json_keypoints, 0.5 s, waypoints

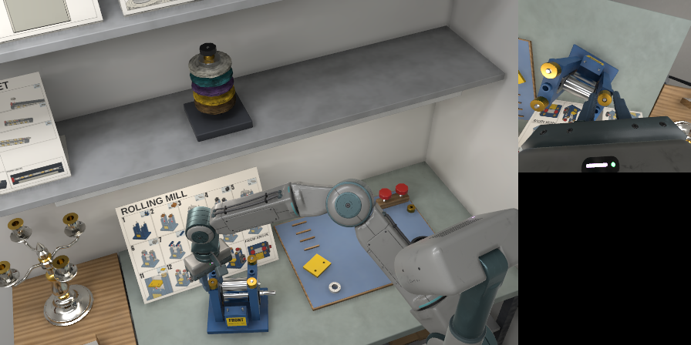R 490 442 183, 0 0 -100, -27 96 0, 31. Base. Camera -442 553 1417, 71 -20 -68, -33 -94 -6
{"arm": {"points": [489.7, 441.7, 303.2, 496.8, 417.2, 183.2, 483.1, 465.9, 183.1]}, "base": [0.0, 0.0, 0.000]}

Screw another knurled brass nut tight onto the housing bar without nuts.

{"arm": {"points": [490.0, 441.5, 302.9, 494.3, 431.9, 182.9, 486.8, 450.4, 182.8]}, "base": [0.0, 0.1, 0.000]}
